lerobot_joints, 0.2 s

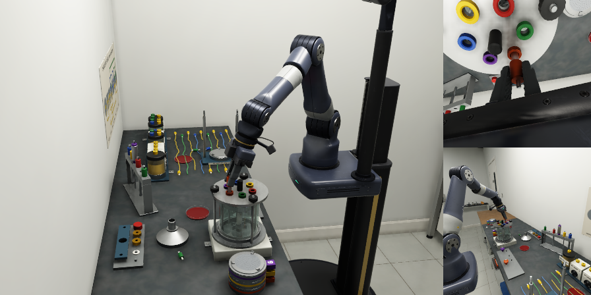R joints -46 37 72 -15 55 45, 488 371 1098, 34 5 -94, -14 99 0, 19. Torso joints 582. Base. Camera 673 1534 1713, -12 -91 -39, -99 13 0
{"j1.pos": -45.6, "j2.pos": 36.8, "j3.pos": 72.3, "j4.pos": -14.6, "j5.pos": 55.3, "j6.pos": 44.5, "grip.pos": 17, "t1.pos": 582.1, "forward.pos": 0.0, "left.pos": 0.0, "turn_left.pos": 0.0}

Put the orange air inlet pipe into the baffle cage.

{"j1.pos": -45.7, "j2.pos": 37.9, "j3.pos": 73.7, "j4.pos": -15.0, "j5.pos": 52.9, "j6.pos": 45.4, "grip.pos": 10, "t1.pos": 582.1, "forward.pos": 0.0, "left.pos": 0.1, "turn_left.pos": 0.0}
